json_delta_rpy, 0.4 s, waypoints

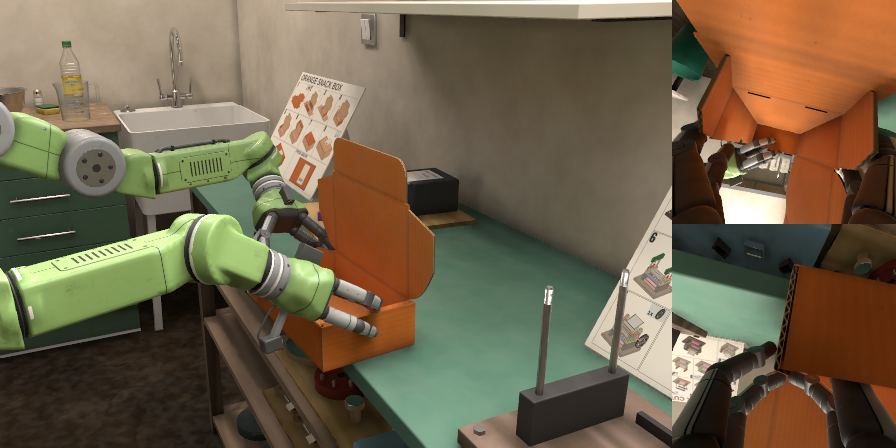R 554 -118 63, 84 5 -54, -18 97 -19, 11, tips 18 -15 147, 18 11 144, -18 12 144, -18 -6 142. L 541 107 51, 2 -82 -57, 97 16 -19, 126, tips 19 86 138, 18 -83 141, -18 -68 148, -18 73 147. Base. Camera 206 -845 470, 37 87 -32, 92 -39 -1

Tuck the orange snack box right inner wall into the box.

{"right": {"position": {"x": 6.4, "y": 23.5, "z": 31.0}, "rotation": {"roll": 1.1, "pitch": 22.1, "yaw": -4.0}, "grip": 0.45, "thumb": {"thumb_x": 0.0, "thumb_y": -22.0, "thumb_z": 0.0}, "index": {"index_x": 0.0, "index_y": 27.3, "index_z": 2.1}, "middle": {"middle_x": 0.0, "middle_y": 26.0, "middle_z": 2.3}, "ring": {"ring_x": 0.0, "ring_y": -30.4, "ring_z": 4.5}}, "left": {"position": {"x": -0.4, "y": -0.1, "z": -0.5}, "rotation": {"roll": -0.1, "pitch": 0.0, "yaw": 0.0}, "thumb": {"thumb_x": 0.0, "thumb_y": -9.3, "thumb_z": 5.0}, "index": {"index_x": 0.0, "index_y": 16.0, "index_z": 7.2}, "middle": {"middle_x": 0.0, "middle_y": 14.0, "middle_z": 1.8}, "ring": {"ring_x": 0.0, "ring_y": -14.9, "ring_z": 3.3}}, "base": {"forward": 0.0, "left": -0.3, "turn_left": 0.0}}
